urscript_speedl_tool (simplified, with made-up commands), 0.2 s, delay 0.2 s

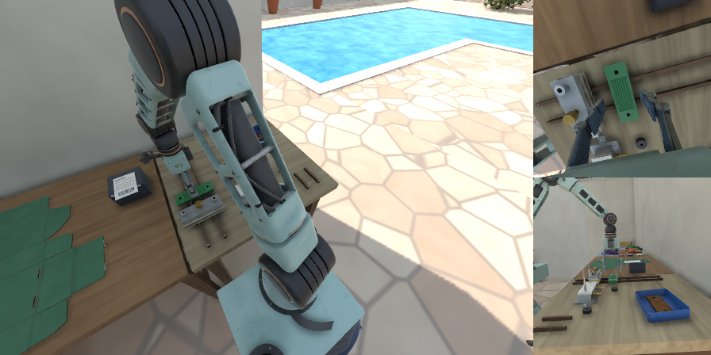R -296 550 413, 0 100 -1, -53 0 85, 75. Camera 625, 0 77 64, 100 0 0

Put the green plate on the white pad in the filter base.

speedl(in_tool([0.000, 0.000, 0.000, 0.00, 0.00, 0.00]), a=5)
rq_move(116)
